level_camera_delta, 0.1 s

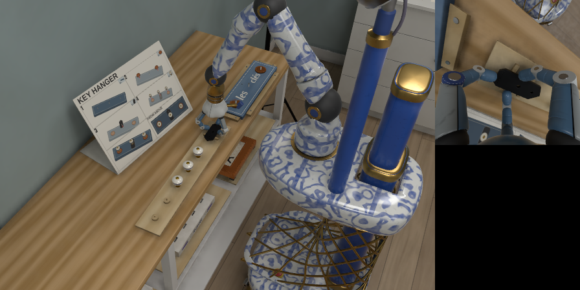R 0 1248 1307, -1 100 0, -43 0 -90, 40, tips 0 -28 132, 26 14 133, -23 12 132. Base. Camera 1265, 1 71 70, 100 -1 0

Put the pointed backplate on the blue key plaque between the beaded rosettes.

R500488500500500500484t500506498i490496496m510496496
